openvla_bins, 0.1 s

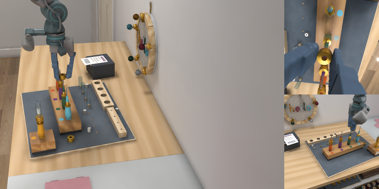R -306 -69 1331, -5 85 52, -98 5 -17, 24. Base. Camera 822, 4 -86 -51

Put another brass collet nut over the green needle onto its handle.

128 135 132 128 128 128 0 128 128 128
